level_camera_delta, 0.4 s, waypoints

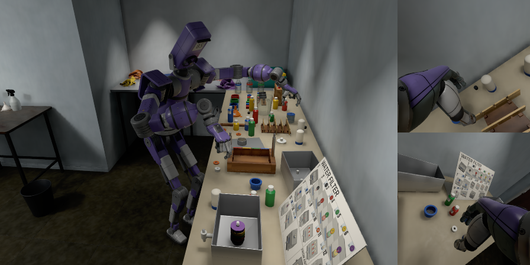R 80 624 1088, 0 100 0, 58 0 -81, 44, tips 15 17 125, 24 76 126, 6 77 125, -10 40 66. L 579 648 1747, 0 100 0, -99 0 17, 71, tips 15 -3 124, 24 -89 125, 6 -90 125, -10 -40 66. Base. Camera 818, -2 43 90, 100 4 0

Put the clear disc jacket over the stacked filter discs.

R500500500500500500499t500500500i500500500m500500500r500500500 L539550586500500500499t500499500i500500500m500500500r500499499 B500500500
